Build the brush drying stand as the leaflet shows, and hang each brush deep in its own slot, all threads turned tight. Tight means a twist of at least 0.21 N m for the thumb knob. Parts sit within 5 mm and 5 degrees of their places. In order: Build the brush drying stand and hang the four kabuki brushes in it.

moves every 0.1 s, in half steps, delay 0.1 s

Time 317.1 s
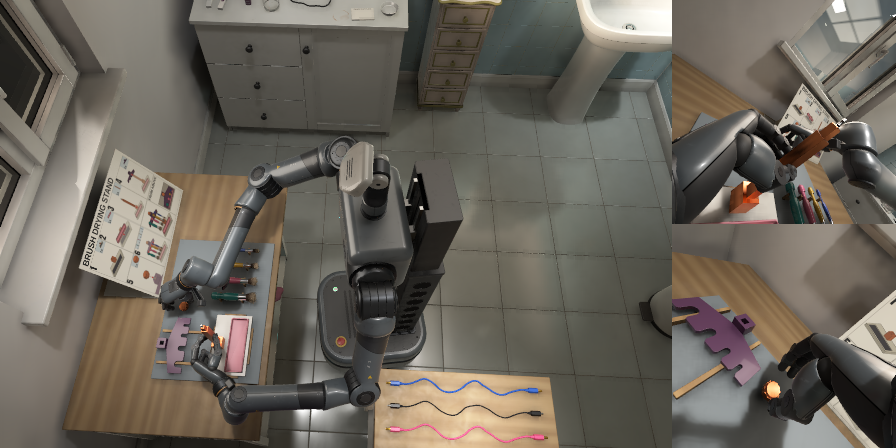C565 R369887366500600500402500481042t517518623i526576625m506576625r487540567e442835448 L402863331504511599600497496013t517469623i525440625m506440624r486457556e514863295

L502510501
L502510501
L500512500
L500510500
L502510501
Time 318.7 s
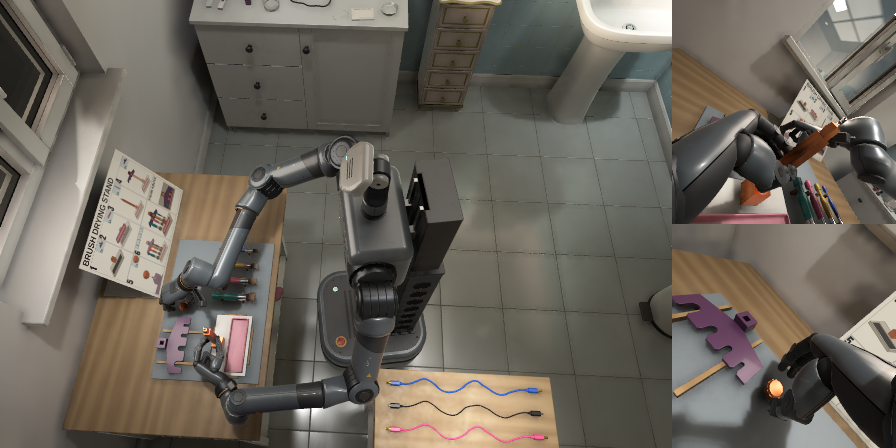C565 R369889366500600500402500481042t517518623i526576625m506576625r487540567e443836448 L402870331504511599600497496014t518470623i525440625m506440624r486457556e513864297

R498522499t500505500i500495500m500495500 L500500496t500501500i500498500m500498500
R500514500m500495500 L500500496t500502500i500498500m500498500
R500508500t500504500i500495500m500495500 L499498493t500505500i501494500m500494500r500501501
R500504500t500504500i500495500m500495500 L499496490t500509500i501490500m500491500r500501505
Ri500495500m500495500 L491492479495500501500t499506500m500492500r500503506
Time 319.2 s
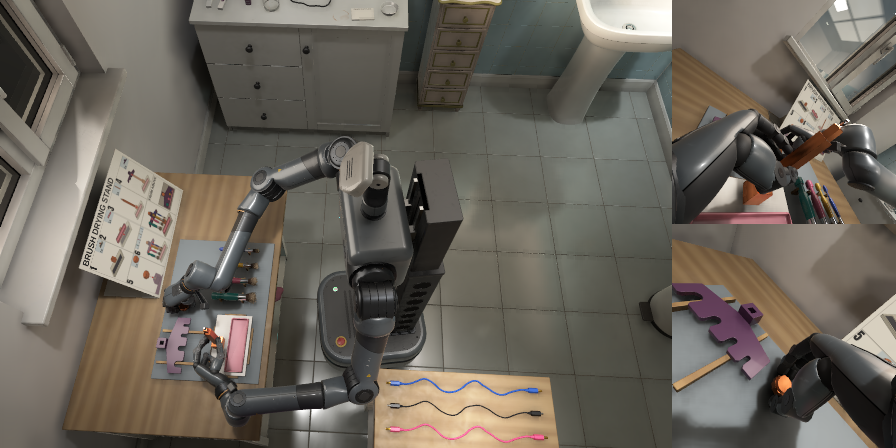C565 R369895366500600500402500481032t517522623i526571625m506571625r487540567e444838447 L402870330504511599600497496021t517473624i525437625m506436625r486457556e513864297

Rt500503500i500495500m500495500 L479488472487502499500t499503500r500502507
Rt500504500i500495500m500495500 L461482484477506496500r500501505
Rt500499500i500495500m500499500 L449480505470508497500t500499500r500500504
Rt500502499i500499499m500499499 L443482516465508496500
Rt501507498i500498499m500497498r500500498 L445486515464506498500t500501500i500498500m500498500r500500502
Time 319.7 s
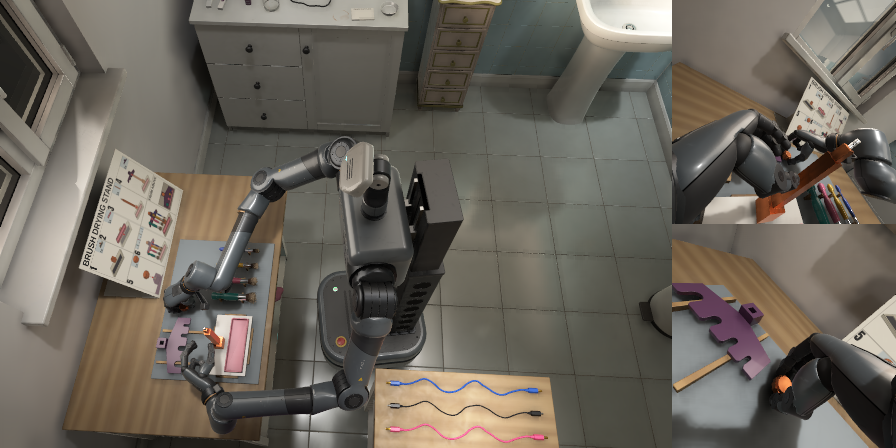C565 R369895366500600500402499481024t517524624i525565625m506565625r487540567e444838447 L395867326508526596600495493035t517479624i526428625m506428625r487460565e504858293

Rt501512498i500498499m500496498r500500497 L447492509464506498500t500505500i500495500m500495500
R500498500t501509499 L448496507465508496500
R500492500r500500497 L450500504465508496500
R500484500i500496499r500500497 L451506502464506498500
R502468501 L454508504464506498500
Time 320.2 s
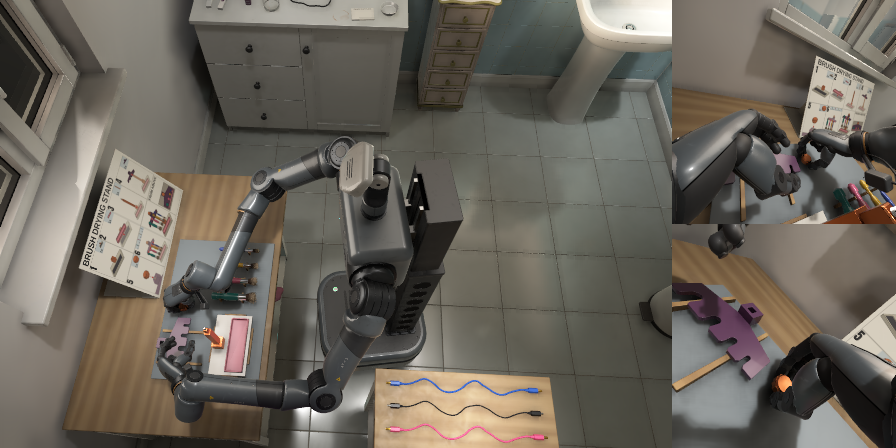C565 R369894366500600500402500481022t517526624i525565625m506565624r487540564e444838447 L380867328516556581599489488043t517483624i526423625m506423625r487460567e486847291

R502450504t500508498r500500497e489478512 L455508507465508496500
R509428505500496500500e485470522 L457510510465508496500
R518416505500492500500r500500497e486470529 L460512514464508498500
R531414511500486500500t501509498i500495499m500495499r500501497 L462512518464506498500
R542416515501478498500t501510498 L465512521464506498500
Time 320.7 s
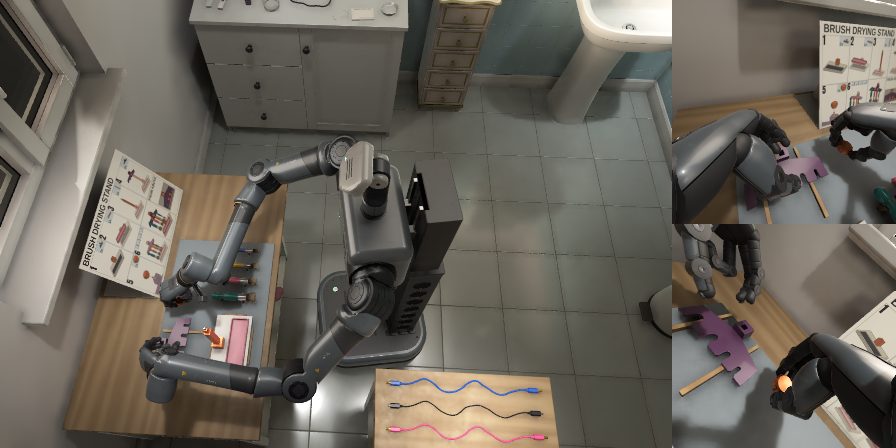C565 R371879367499600499403499478022t517526623i525565625m506565624r487540559e441833452 L368870329523579557597482486044t517483624i526423625m506423625r487460567e470837297

R554426519501472498500t501511497m500494498 L465516521464508498500
R562434521500470500500r500501499 L467520522465508496500
R567444524501468498500 L470528520470506497500
R567448524501466498500 L478534515478504499500
R569448525501466498500e509480553 L488534509486504501500
